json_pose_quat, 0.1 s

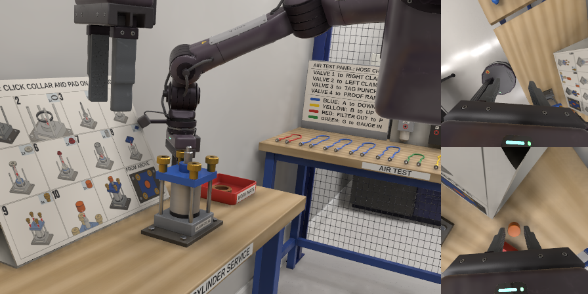R 616 -244 25, 0 0 -100, 72 -69 0, 40. L 378 276 292, 0 0 -100, 88 -48 0, 62. Base. Camera 27 678 358, 45 -87 -21, -88 -48 8
{"right": {"position": [0.616, -0.244, 0.025], "rotation": [0.000, 0.920, 0.392, 0.000], "gripper": 0.040}, "left": {"position": [0.378, 0.276, 0.292], "rotation": [0.000, -0.861, -0.509, 0.000], "gripper": 0.062}, "base": [0.000, 0.000, 0.000]}

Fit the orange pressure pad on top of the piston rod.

{"right": {"position": [0.616, -0.244, 0.013], "rotation": [0.001, 0.920, 0.392, 0.001]}}
